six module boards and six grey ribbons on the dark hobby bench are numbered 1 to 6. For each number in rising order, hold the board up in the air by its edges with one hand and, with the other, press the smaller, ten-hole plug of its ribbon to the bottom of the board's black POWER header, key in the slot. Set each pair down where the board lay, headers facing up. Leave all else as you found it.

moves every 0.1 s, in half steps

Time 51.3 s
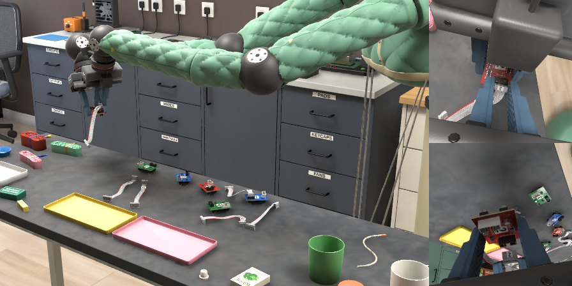C520 R408640707526586455586500551039e516602769 L411633704482594529586500551016e530586622

hold
hold
hold
hold
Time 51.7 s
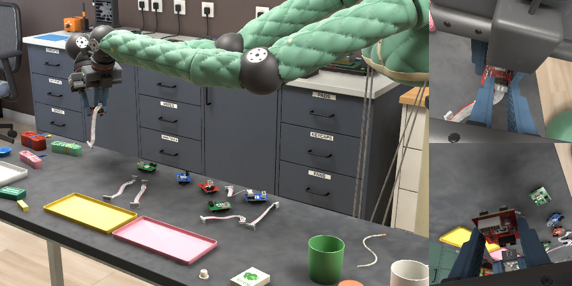C520 R408640707526586455586500551039e516602769 L411633704482594529586500551016e530586622

R504496499
L504496495
hold
L503496498
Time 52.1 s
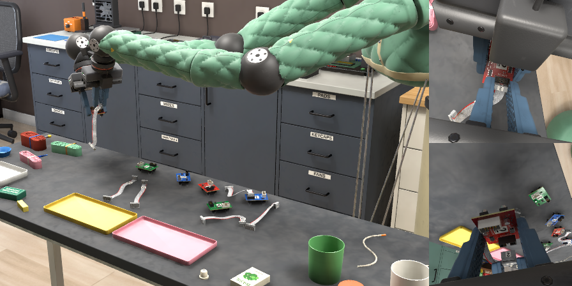C520 R408641707526586455586500551039e516602769 L411633704482594529586500551016e531586622

hold
hold
hold
hold
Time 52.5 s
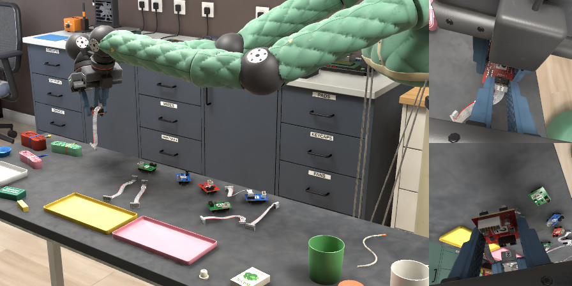C520 R408641707526586455586500551039e516602769 L411633704482594529586500551016e530586622

hold
hold
hold
hold
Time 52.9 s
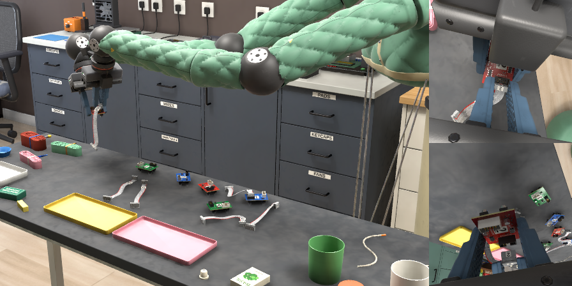C520 R408641707526586455586500551039e516602769 L411633704482594529586500551016e530586622

L501496504502498503500
L500496510503496508500
L503498508
L504496502501500504500
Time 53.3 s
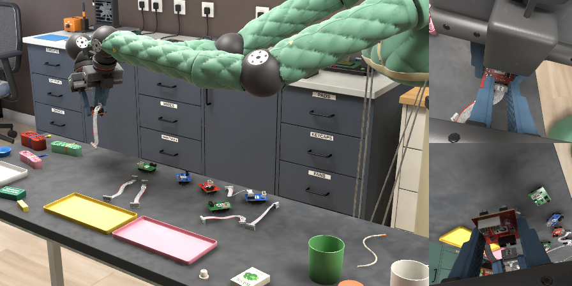C520 R408641707526586455586500551039e516602769 L411633706479593530585503553016e531587622

L503496501501500502500
hold
hold
L503496498
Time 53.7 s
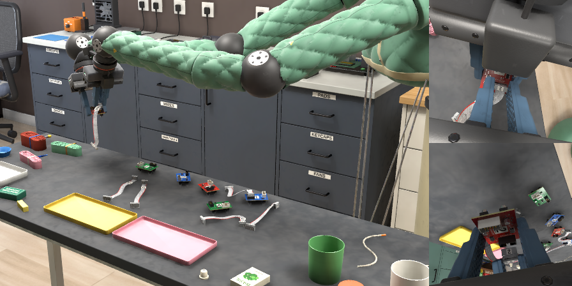C520 R408641707526586455586500551039e516602769 L411633706478593530585503553016e531587622

hold
hold
hold
R503496498
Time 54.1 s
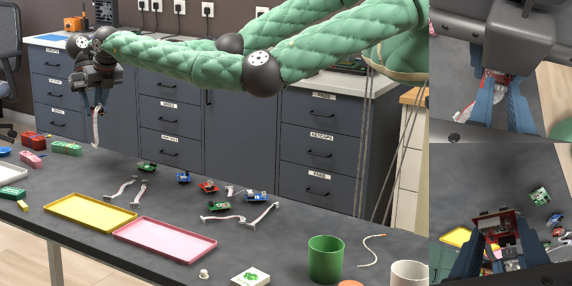C520 R408641707526586455586500551039e516602769 L411633706478593530585503553016e531587621

hold
hold
hold
L503498498
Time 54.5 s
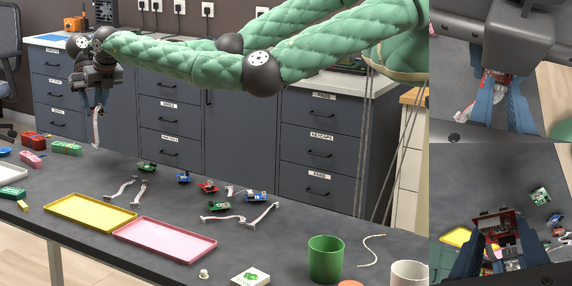C520 R408641707526586455586500551039e516602769 L411633706478593530585503553016e531587621

hold
L503498498498498501500
L503498498
L502500499
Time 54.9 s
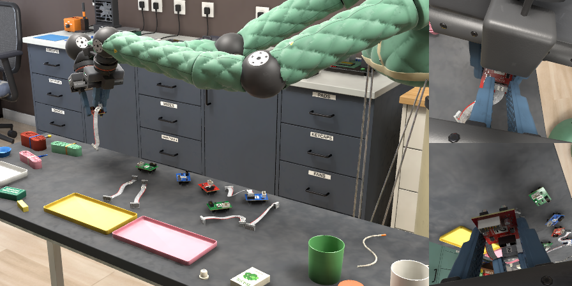C520 R408641707526586455586500551039e516602769 L411633706477593529584504554016e531588621

L502500499
L503502498
L503504498
L503508498
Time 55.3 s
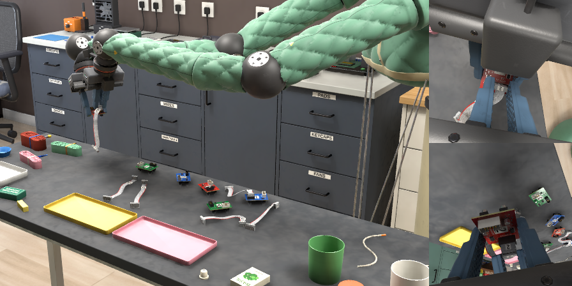C520 R408641707526586456586500551039e516602769 L411635706477593529584504554016e531588622

L503510498
L503516498
L503520498
L502520499
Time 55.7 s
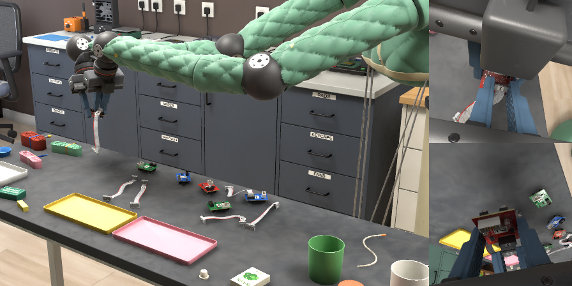C520 R408642707526586456586501551039e517603769 L411637705477593530584504554016e532589622

L502520499
hold
hold
L502504499
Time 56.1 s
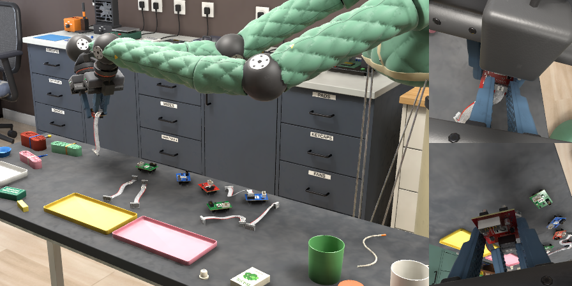C520 R408642707525586456586501551039e517603769 L411638706477593530584503554016e532590622

L502496499
L502488499
L502486499
L504488499
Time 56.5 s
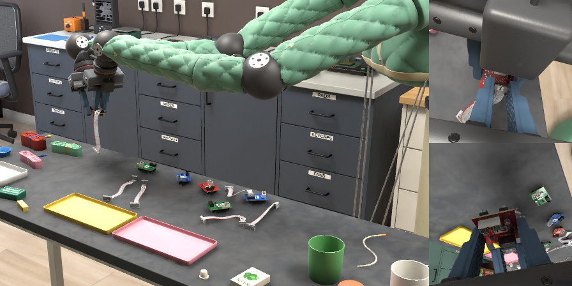C520 R408640707526586455586501551039e516602769 L411636705478593529584503554016e532589622

hold
L503494498500500500500
hold
L503494498500500500510
L503494498500500500509
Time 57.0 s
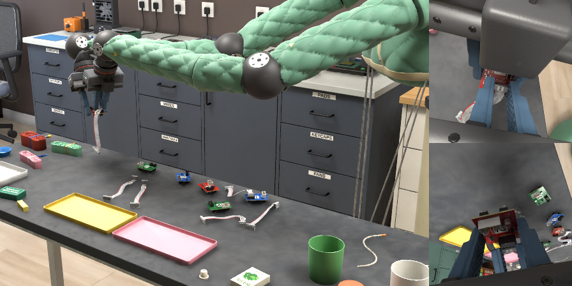C520 R408640707526585455586500551039e516602769 L411636706478593529584503554016e532589622

hold
hold
R501496502
R492504517
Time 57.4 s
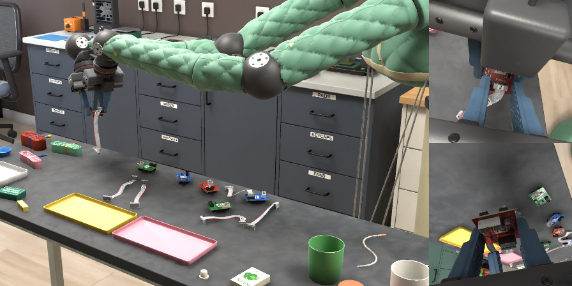C520 R408641707526586455586500551039e516602769 L411635705478593529584503554025e532589622

R484510530500504500500
R480508521499522498500
R483504500499542498500
R488510482499550498500
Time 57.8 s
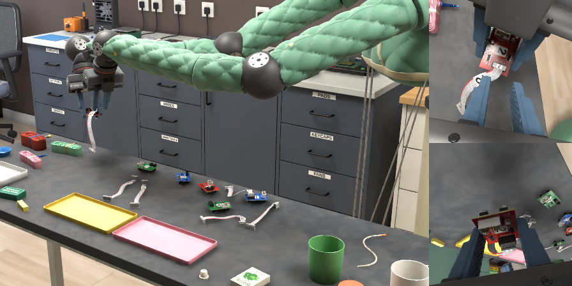C520 R404643711520585451593499536039e517603772 L411636706478593529584503554025e532589622

R494518473498548501500
R498538480498530501500e508512470
R502560492500512500500
R502570496
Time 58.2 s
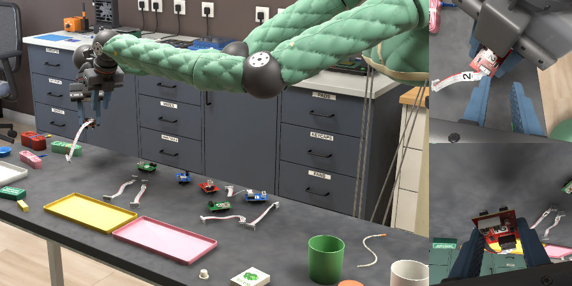C520 R402652707508585447599499514039e521610770 L411635705478593529584503554025e532588622

R503572501
R504568499
R506562498
R506554498
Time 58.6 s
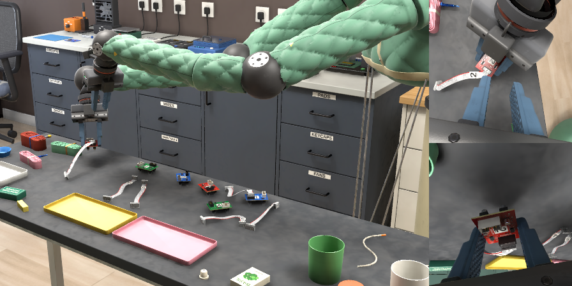C520 R402669707508585447599499513039e522611768 L411636706478593529584503554025e532589622

R506548501
R506538501
R504526499
R504512499 L503496501
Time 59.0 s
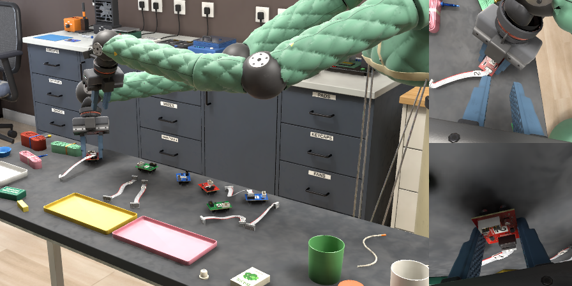C520 R402678707508585448599499514039e521610765 L411636705478593529584503554025e532589622

R504500499500500500513
hold
hold
R506494498
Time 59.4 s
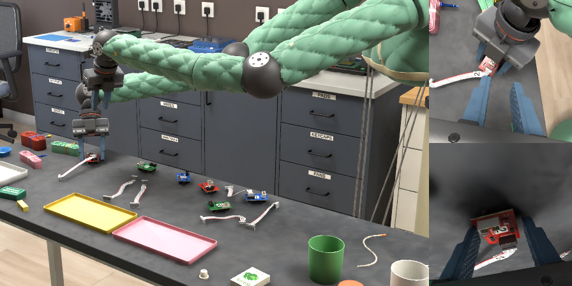C520 R402679707508585448599499514052e521610765 L411636706478593529584503554025e532589622

hold
hold
R504474512 L501470480496508501540
R500450524 L499444460491518501540
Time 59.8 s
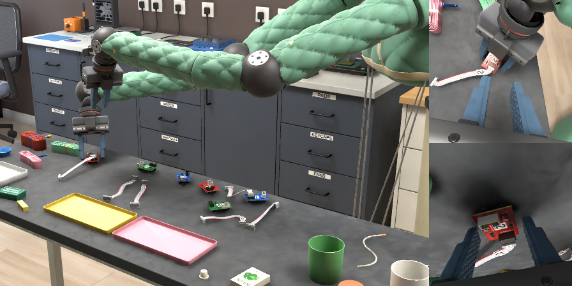C520 R402676709508585448599499514052e522610766 L410632703479594528586505550025e531587621

R499430527e481474501 L498422443489524502540
R501420516499500503500e486480500 L499414438488528501540e479440490
R515428494496492512500e505502507 L497410432486530500520e478432493
R533442477494484526504 L499418438486530500500e482438498
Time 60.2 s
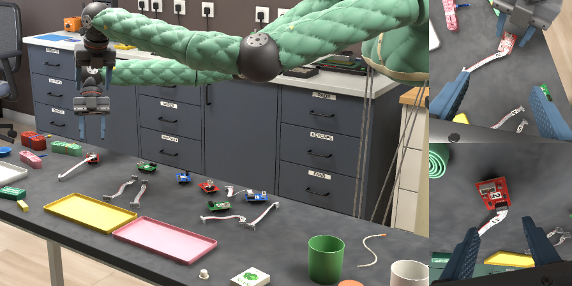C520 R404661711504585447598506517052e524614772 L409614689483596523595510530072e529576614

R556462464491474543500 L510450452487530502500
R572476453486466558500 L523490470488528501500
R582484446485462563500 L538536491487528499500
R588484442489460568500e587578525 L549570500487530499500
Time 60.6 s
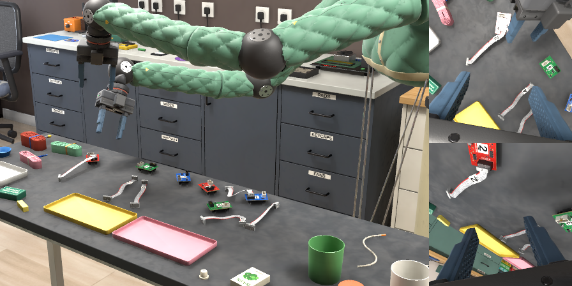C520 R419656701483577438579549538056e542633783 L415616684487598516599512506072e529573608

R586482441494464572500e585568522 L557588509489530498500
R585484444499468573500e583560525 L556588508491530497500
R588484442503468575500e581552527 L557592509489530495500
R590482440504470577500 L557590509489530495500
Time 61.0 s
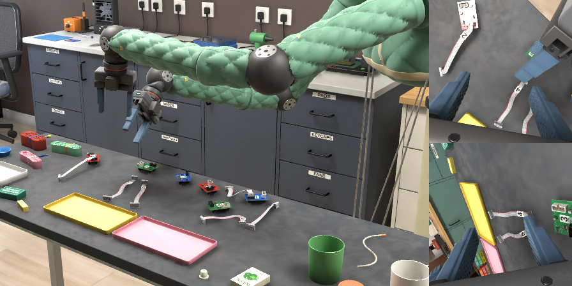C520 R438652688460561432530579553056e562648790 L427637687493599511598509482072e533582606

R588480444509474576500 L557588509491532497500
R588478442514478577500 L557588509491532497500
R596462431516480579500 L553602514492528498500
R597472440521484580500 L555606516493528500500
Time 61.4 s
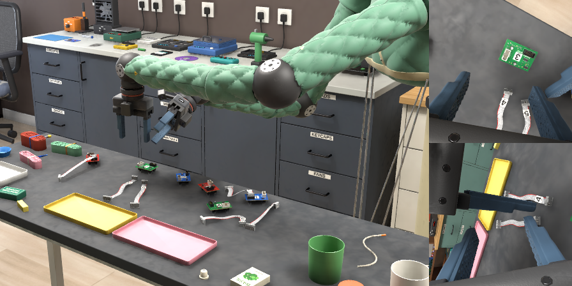C520 R457648677441541431476573564056e580656796 L440658689499600504591502459072e537590606

R578482451519490567500 L542566508496522501500e508524509
R565486460517494554500e558526475 L532544505496516501500e504514509
R560488464517498549500e580536440 L526536502496514501500
R552488467516500545500e611546392 L518524502497510499500
